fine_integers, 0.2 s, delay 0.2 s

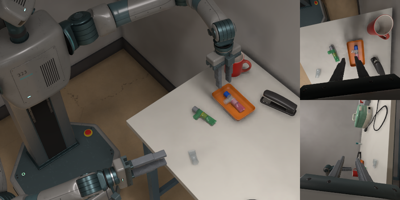R 675 157 191, 27 96 -1, -2 -1 -100, 44. L 536 567 148, 10 0 -100, 5 100 0, 37. Camera 1368 -323 1628, -51 33 -80, 61 79 -6
67487,15664,19107,-15716,2301,-2024,4408,53611,56669,14790,708,30442,-6,3662

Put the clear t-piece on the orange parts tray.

done
